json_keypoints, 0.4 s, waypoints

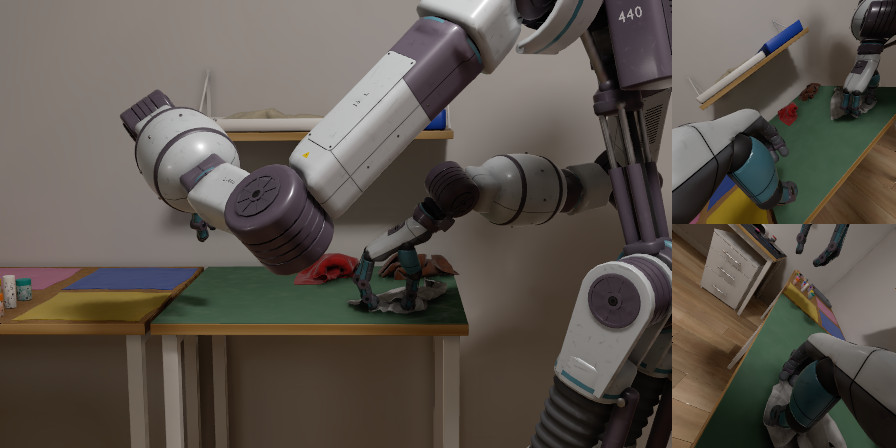R 445 -1 785, 11 -11 -99, 83 55 3, 43, tips 21 26 153, 30 89 155, 6 90 154. L 630 285 948, 7 -16 -98, -38 91 -18, 44, tips 21 -26 153, 30 -91 155, 6 -90 154. Base. Camera -784 1398 1202, 69 -71 -14, -72 -70 -1
{"right": {"points": [432.1, 12.5, 903.9, 418.7, -18.1, 784.4, 471.2, 16.5, 786.2], "thumb": [21.5, 26.2, 153.0], "index": [30.0, 89.4, 154.7], "middle": [5.9, 89.7, 154.0]}, "left": {"points": [621.3, 304.6, 1065.7, 617.9, 314.3, 941.9, 642.3, 256.2, 953.3], "thumb": [21.4, -25.8, 153.0], "index": [30.0, -90.5, 154.7], "middle": [5.9, -90.1, 154.3]}, "base": [0.0, 0.0, 0.000]}

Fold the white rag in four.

{"right": {"points": [431.0, 12.9, 909.3, 417.7, -20.9, 790.7, 473.3, 8.5, 792.8], "thumb": [21.6, 26.3, 153.0], "index": [30.1, 89.8, 153.9], "middle": [5.9, 89.8, 154.0]}, "left": {"points": [621.2, 304.7, 1065.9, 617.9, 314.3, 942.1, 642.2, 256.3, 953.4], "thumb": [21.6, -26.2, 153.0], "index": [29.9, -90.7, 154.4], "middle": [5.9, -89.4, 153.9]}, "base": [0.0, 0.1, 0.000]}
